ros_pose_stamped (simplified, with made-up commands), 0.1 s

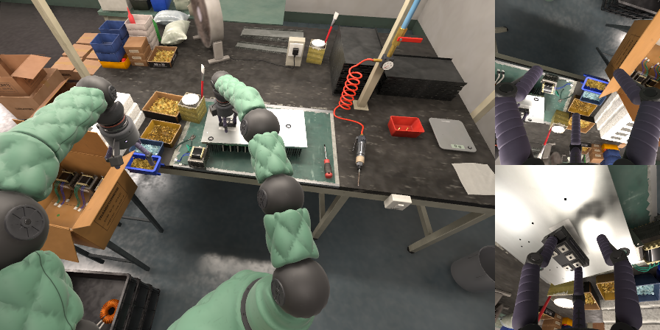R 715 -440 931, 9 -7 -99, -76 65 -12, 64. L 591 -37 1122, 0 0 -100, 0 100 0, 102. Camera 35 -46 1715, 46 -34 -82, -60 -80 0
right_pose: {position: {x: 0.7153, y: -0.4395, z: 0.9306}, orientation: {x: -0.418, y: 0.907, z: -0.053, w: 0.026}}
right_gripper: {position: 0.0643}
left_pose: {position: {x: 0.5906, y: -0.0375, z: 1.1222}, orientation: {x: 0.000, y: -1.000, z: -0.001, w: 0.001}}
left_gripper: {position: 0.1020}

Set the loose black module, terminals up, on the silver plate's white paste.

right_pose: {position: {x: 0.7146, y: -0.4387, z: 0.9265}, orientation: {x: -0.418, y: 0.907, z: -0.053, w: 0.026}}
right_gripper: {position: 0.0489}
left_pose: {position: {x: 0.5904, y: -0.0373, z: 1.1224}, orientation: {x: 0.000, y: -1.000, z: 0.000, w: 0.001}}
